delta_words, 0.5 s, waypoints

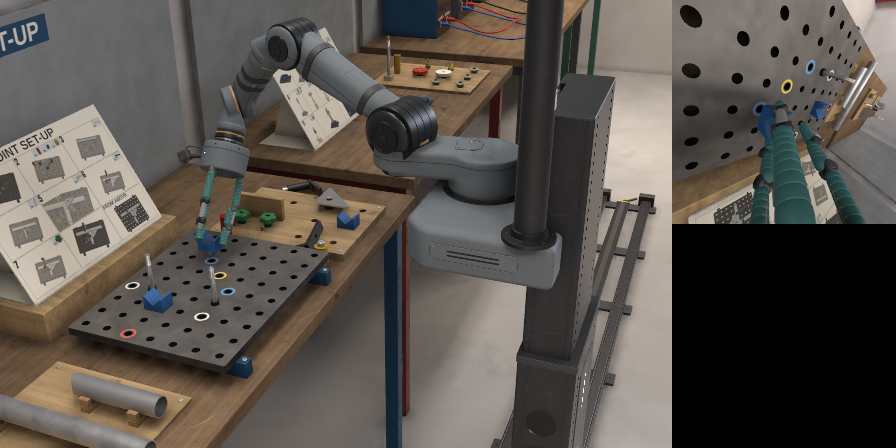R -303 821 1606, -23 81 -54, 63 -29 -72, 52. Base. Camera 917, -2 45 89, 100 4 0

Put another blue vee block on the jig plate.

R down 9 away 1 tipaway 0 close 10 B500500500
